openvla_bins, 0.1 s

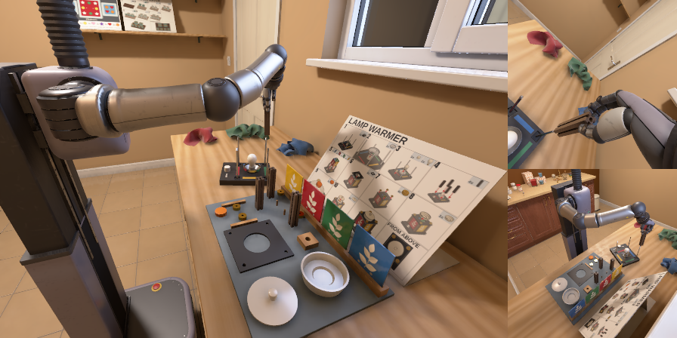R 50 -226 854, 0 87 50, -1 -50 87, 15, tips 12 27 105, 20 54 105, 5 54 105, -9 36 47. Base. Camera 458, 2 -88 -47

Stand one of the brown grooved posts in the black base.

128 129 129 129 129 129 1 128 128 128 128 128 128 128 128 128 128 128 128 128 128 128
